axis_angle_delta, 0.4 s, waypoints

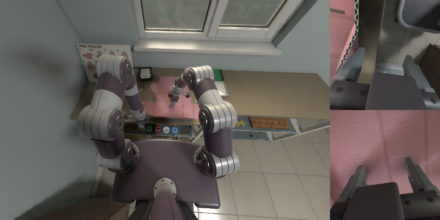R 501 -24 17, 0 20 -98, 100 0 0, 80. L 304 170 19, 1 0 -100, -100 1 -1, 79. Base. Camera 5 4 757, 49 2 -87, 5 -100 0

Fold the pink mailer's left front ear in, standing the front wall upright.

right position: -0.4 0.1 -1.4; rotation: 0.82 -0.56 -0.14 0.5; gripper: 8.0
left position: 4.2 -3.7 0.0; rotation: 0.29 -0.11 0.95 0.1; gripper: 8.0
base: 0.0 0.0 0.0
